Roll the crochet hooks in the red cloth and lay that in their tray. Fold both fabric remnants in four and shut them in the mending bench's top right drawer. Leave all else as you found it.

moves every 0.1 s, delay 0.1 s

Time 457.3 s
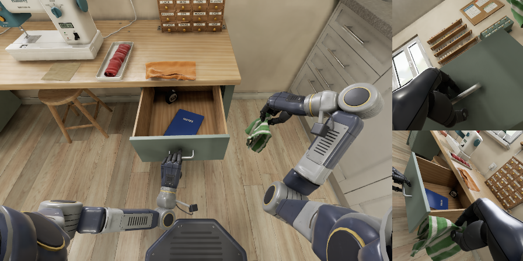C555 R558611342484598514425479562000t515539623i517554624m507545562r490543556l478542551e561622279 L484661333513540591494591460022t515479624i515428625m507456574r490460566l479461559e414619267 E500555

L499500497505504499500i500498501
L499501496507505498500i500501500
L498501494509507498500i500502500
L497501492510509497500e501504491
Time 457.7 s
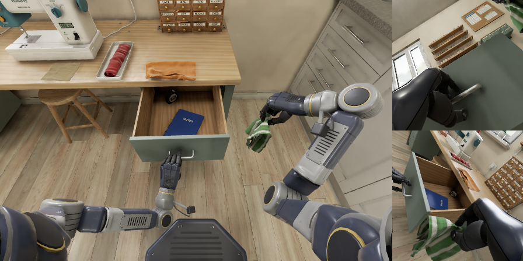C555 R558611342484598514425479562000t515539623i517554624m507545562r490543556l478542551e561622279 L484662332518534592494594467023t515479624i515425626m507456574r490460566l479461559e415619267 E500555

L496501491508511497500e498508470
L496501490506510498500e499510456
L497501490505510499500e503508459
L497502492503512500500e499503476
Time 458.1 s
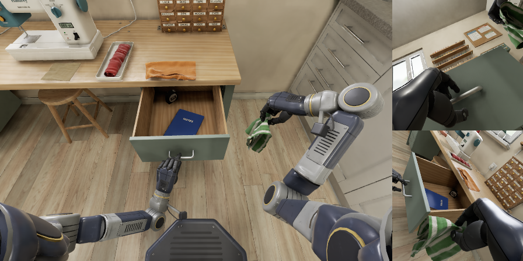C555 R558611342484598514425479562000t515539623i517554624m507545562r490543556l478542551e561622279 L483662328532521592493598480022t515479624i515427625m507456574r490460566l479461559e415622257 E500555

L495502492501514500500e493497489
L493502493499514501500e488494496
L493502494498514502500e484491504
L492502496497515502500e482489511
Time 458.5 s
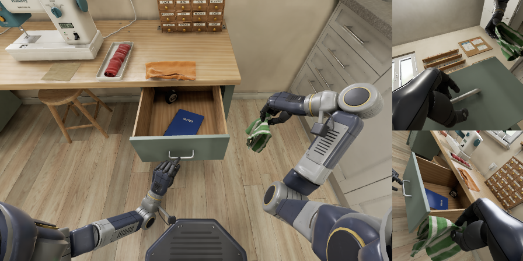C555 R558611342484598514425479562000t515539623i517554624m507545562r490543556l478542551e561622279 L482663325549520585490598483022t515479624i515427625m507456574r490460566l479461559e413621249 E500555

L491502497497515502500
L488501498498512501500
L484500499498509501500e490492503
L475500500499505501500e492495492
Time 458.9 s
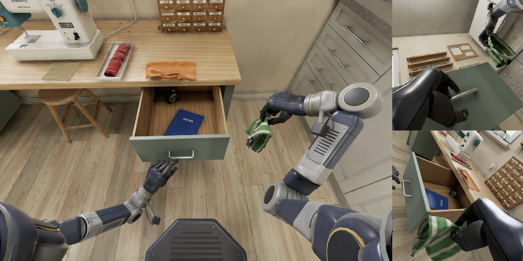C555 R558611342484598514425479562000t515539623i517554624m507545562r490543556l478542551e561622279 L478664323565525572483597482022t515479624i515427625m507456574r490460566l479461559e406616255 E500555

L465499501e493497486
L456499502e495498484
L451499503e498499484
L450500503e501502485
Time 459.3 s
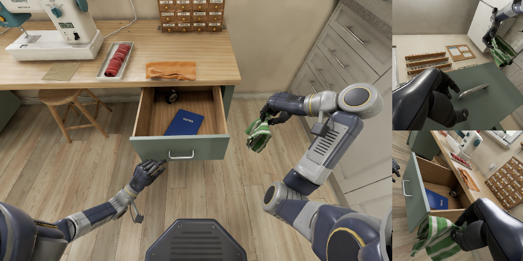C555 R558611342484598514425479562000t515539623i517554624m507545562r490543556l478542551e561622279 L464664324568526569482597482022t515479624i515427625m507456574r490460566l479461559e403614249 E500555

L451499502500498500500e502502489
L450497503500495500500e498498495
L448496505500494500500e494495502
L448494506500493500500e492495505
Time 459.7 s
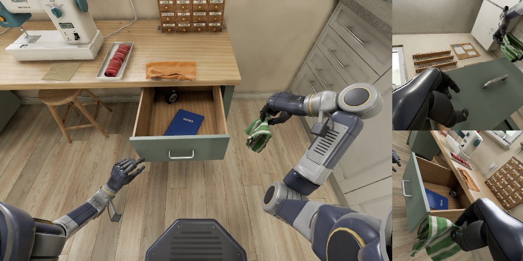C555 R558611342484598514425479562000t515539623i517554624m507545562r490543556l478542551e561622279 L442664325566526571482597481022t515479624i515427625m507456574r490460566l479461559e403614244 E500555

L450492507500493500500
L457490507500493501500
L467489508499494501500
L475484509496497504500
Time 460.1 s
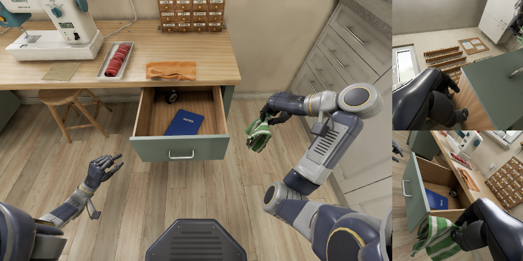C555 R558611342484598514425479562000t515539623i517554624m507545562r490543556l478542551e561623279 L420661328558527577484596479022t515479624i515427625m507456574r490460566l479461559e399612246 E500555

L481480509492500507500
L484474509489502509500
L487468510488503509500
L489462510488503509500e470452490
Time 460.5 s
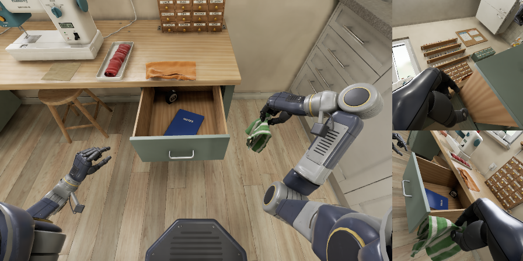C555 R558611342484598514425479562000t515539623i517554624m507545562r490543556l478542551e561623279 L410653332555540574476592468022t515479624i515427625m507456574r490460566l479461559e390601241 E500555

L491458511489502509500e473448494
L494458511490502508500
L497460510491502507500
L499468508493502506500
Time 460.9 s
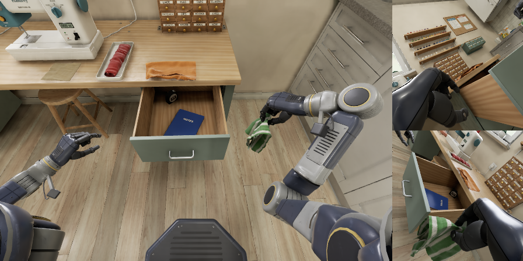C555 R558611342484598514425479562000t515539623i517554624m507545562r490543556l478542551e561623279 L406637337551559563463581454022t515479624i515427625m507456574r490460566l479461559e379580238 E500555

L500476505496501504500
L501486502498500502500
hold
hold
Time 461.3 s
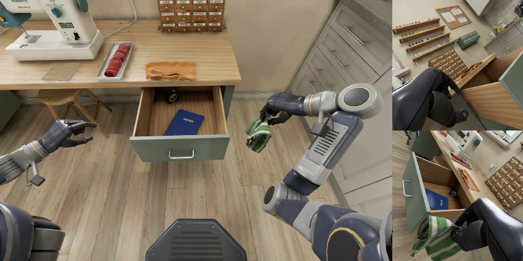C555 R558611342484598514425479562000t515539623i517554624m507545562r490543556l478542551e561623279 L405627339548567557457574448022t515479624i515427625m507456574r490460566l479461559e375568238 E500555

hold
hold
L501499500
L502499499
hold
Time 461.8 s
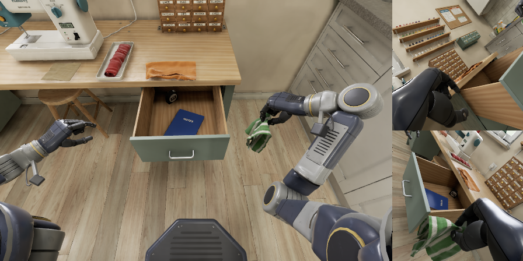C555 R558611342484598514425479562000t515539623i517554624m507545562r490543556l478542551e561623279 L405627339548567557457574448022t515479624i515427625m507456574r490460566l479461559e375568238 E500555

hold
hold
B502500500
B510500500
B522500500
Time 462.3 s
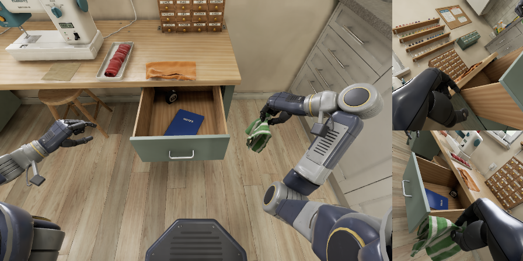C555 R558611342484598514425479562000t515539623i517554624m507545562r490543556l478542551e561623279 L406627339548567557457574448022t515479624i515427625m507456574r490460566l479461559e375568238 E500555

B534500500
B544500499
B552500499
B555500499
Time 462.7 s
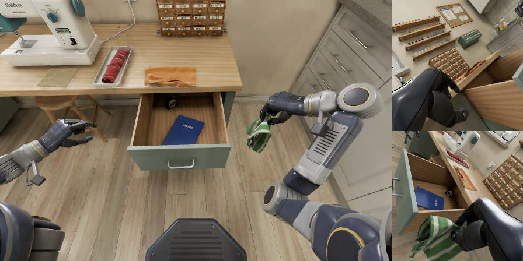C555 R560613339484598514426479564000t515539623i517554624m507545562r490543556l478542551e562624277 L408628340549567556456574450022t515479624i515427625m507456574r490460566l479461559e375569240 E500555

B555500500
B552500500
B545500500
B536500499
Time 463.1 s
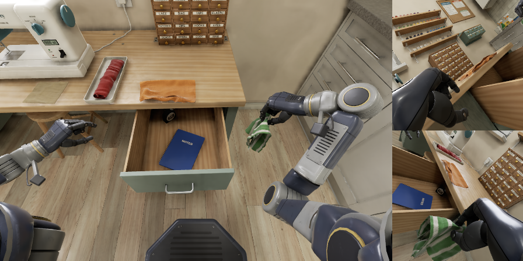C556 R557615342484598514425479563000t515539623i517554624m507545562r490543556l478542551e560626279 L405630340548567557457574449022t515479624i515427625m507456574r490460566l479461559e374571239 E500555

B524500499
B512500500
hold
hold
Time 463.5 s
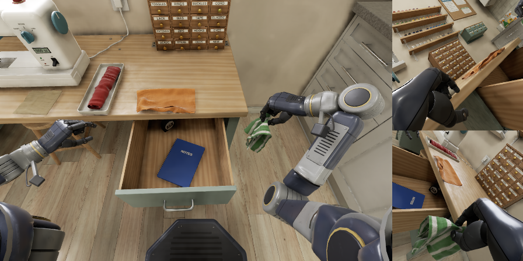C556 R556614336484598514426479564000t515539623i517554624m507545562r490543556l478542551e558625273 L404629336549567556456574449022t515479624i515427625m507456574r490460566l479461559e371570234 E500555

hold
hold
hold
hold
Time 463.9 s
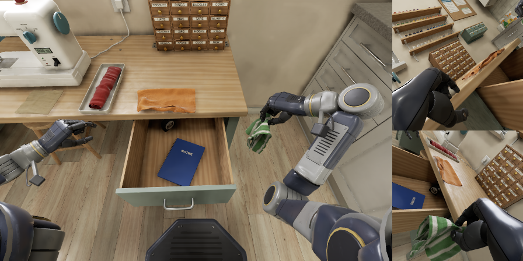C556 R560617337484598514425479563000t515539623i517554624m507545562r490543556l478542551e563628274 L408632335548567557457574449022t515479624i515427625m507456574r490460566l479461559e376573234 E500555

hold
hold
hold
hold
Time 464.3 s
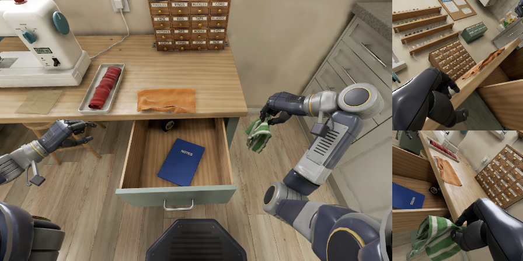C556 R560616337484598514425479563000t515539623i517554624m507545562r490543556l478542551e563628274 L408632335548567557457574449022t515479624i515427625m507456574r490460566l479461559e376573234 E500555

hold
hold
hold
hold
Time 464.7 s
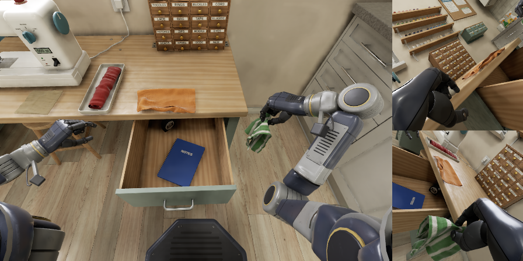C556 R560617337484598514425479563000t515539623i517554624m507545562r490543556l478542551e563628274 L408632335548567557457574449022t515479624i515427625m507456574r490460566l479461559e376573234 E500555

hold
hold
hold
hold
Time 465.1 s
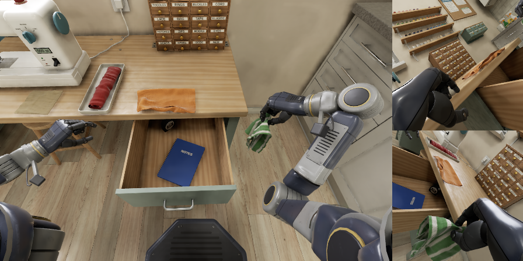C556 R560617337484598514425479563000t515539623i517554624m507545562r490543556l478542551e563628274 L408632335548567557457574449022t515479624i515427625m507456574r490460566l479461559e376573234 E500555

hold
hold
hold
hold
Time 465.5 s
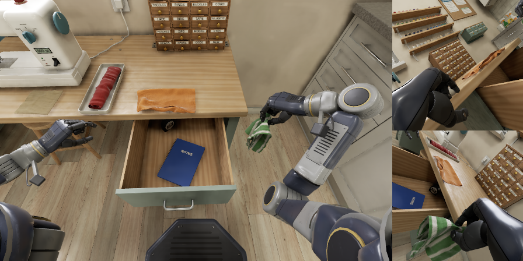C556 R560617337484598514425479563000t515539623i517554624m507545562r490543556l478542551e563628274 L408632335548567557457574449022t515479624i515427625m507456574r490460566l479461559e376573234 E500555

hold
R500499499
R498496499501499501500
R495491498502498503500e504499501
R491485497503497505500e507499500
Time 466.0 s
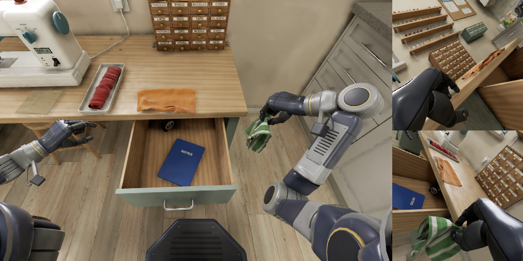C556 R560616337483598514425478563000t515539623i517554624m507545562r490543556l478542551e563628274 L408632335548567557457574449022t515479624i515427625m507456574r490460566l479461559e376573234 E500555

R487481497505496506500e508499500
R483478497506495507500e509499499
R481478496506494509500e509500498
R479483496506494509500e506501494
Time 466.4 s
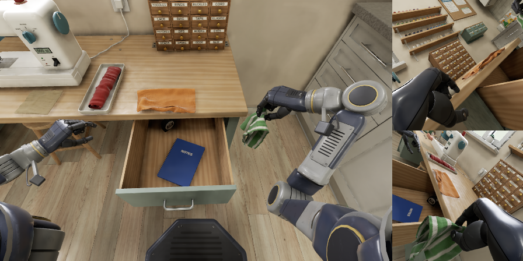C556 R554608336475595519424468556000t515539623i517554624m507545562r490543556l478542551e566627274 L408632335548567557457574449022t515479624i515427625m507456574r490460566l479461559e376573234 E500555

R478490497505494508500e503503492
R475496498503494505500e499502495
R474499499501493501500
R472499499500493500500
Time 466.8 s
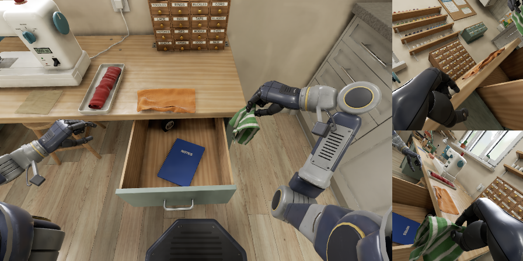C556 R543603335463590522423457547000t515539623i517554624m507545562r490543556l478542551e568628271 L408632335548567557457574449022t515479624i515427625m507456574r490460566l479461559e376573234 E500555

R471500499500494500500
R470500498500494500500
R469499498500493499500
R469499499500493499500
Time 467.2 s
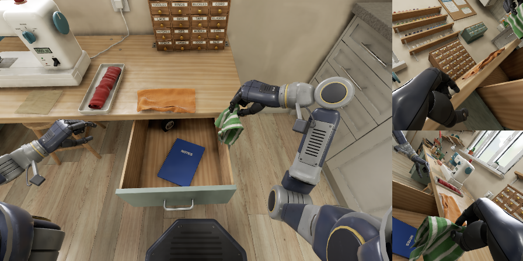C556 R530603335461590518418457539000t515539623i517554624m507545562r490543556l478542551e565628273 L408632335548567557457574449022t515479624i515427625m507456574r490460566l479461559e376573234 E500555

R469500499500494500500
R469500499500494500500
R469499499500494500500
R470499499500494500500
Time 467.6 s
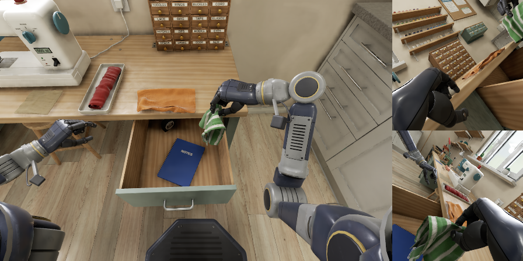C556 R516603334461591514414458531000t515539623i517554624m507545562r490543556l478542551e562627275 L408632335548567557457574449022t515479624i515427625m507456574r490460566l479461559e377573234 E500555

R470500499500493499500
R471500500500494499500
R471501499500495499500
R471504499500496499500
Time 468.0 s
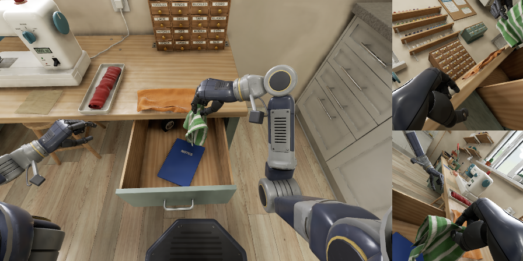C556 R502603334461592510411460522000t515539623i517554624m507545562r490543556l478542551e559625280 L408632335548567557457574449022t515479624i515427625m507456574r490460566l479461559e377573234 E500555

R471506499500496498500
R471509499500496498500
R471512499500495498500
R472514499500495498500
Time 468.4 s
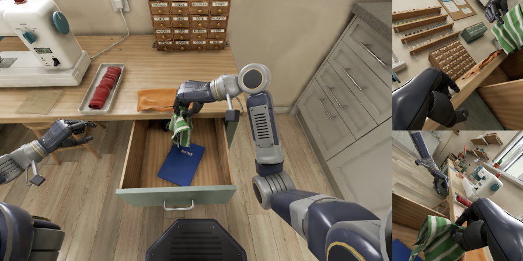C556 R489606334464593507409463517000t515539623i517554624m507545562r490543556l478542551e555624282 L408632335548567557457574449022t515479624i515427625m507456574r490460566l479461559e377573234 E500555

R472515499500496499500
R473516499500496499500
R474517499500496498500
R476518499500496498500
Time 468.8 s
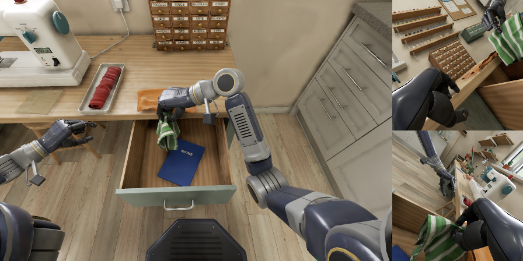C555 R475608334466594504407466510000t515539623i517554624m507545562r490543556l478542551e550618284 L406627335548567557457574449022t515479624i515427625m507456574r490460566l479461559e375568234 E500555

R477518499500496498500
R479518500500496498500
R481519500500496499500
R482521500500497499500
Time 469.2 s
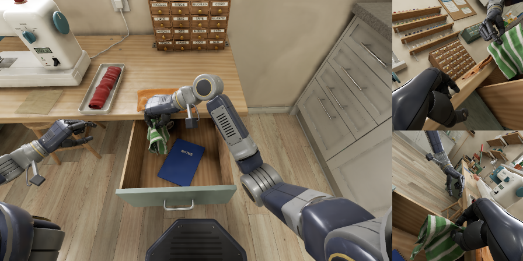C555 R465616335469595501405469504000t515539623i517554624m507545562r490543556l478542551e546616285 L406627335548567557457574449022t515479624i515427625m507456574r490460566l479461559e375568234 E500555

R483522501501498499500
R484524501501498499500
R486526502500498499500
R488524502500498499500
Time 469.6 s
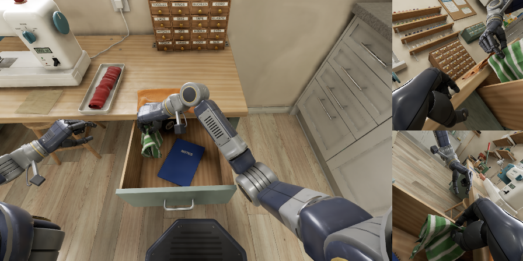C555 R457627335471596500404471500000t515539623i517554624m507545562r490543556l478542551e543616285 L406627335548567557457574449022t515479624i515427625m507456574r490460566l479461559e375568234 E500555

R491521502500498500500
R494516501
R497512500501499500500
R499506499
